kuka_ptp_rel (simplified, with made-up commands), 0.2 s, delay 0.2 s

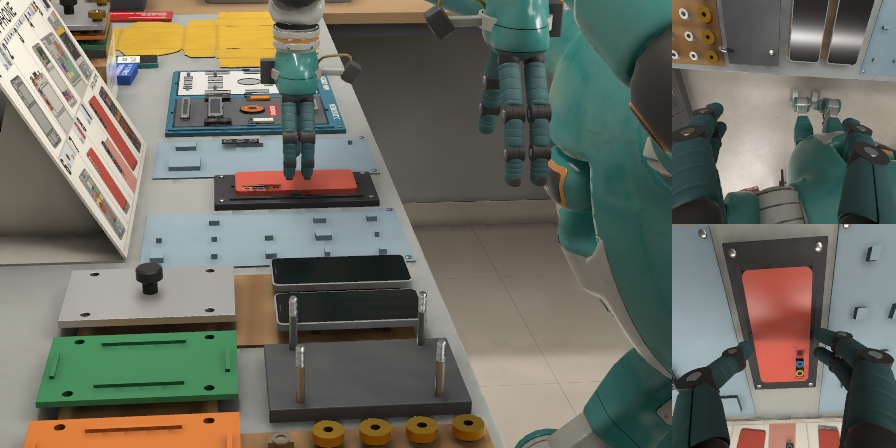R joints 121 79 -76 118 103 -89 -23, 459 -202 44, 0 0 -100, 1 100 0, 67, tips 0 -43 145, 12 41 147, -12 41 147. L joints 134 93 -52 134 -43 107 -8, 293 228 200, 0 0 -100, 0 -100 0, 126, tips 0 75 145, 12 -74 147, -12 -74 147. Torso joints 334. Base. Camera 561 1205 526, -10 -92 -38, -99 11 1

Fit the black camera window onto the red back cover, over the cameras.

R: PTP_REL {A1 -1.63, A2 3.09, A3 0.40, A4 -2.83, A5 -0.30, A6 -0.36, A7 -6.07}
R: GRIP(34.9)
R: SET_thumb({thumb_x 0.0, thumb_y 6.0, thumb_z 0.1})
R: SET_index({index_x 0.0, index_y -5.6, index_z 0.1})
R: SET_middle({middle_x 0.0, middle_y -5.6, middle_z 0.1})
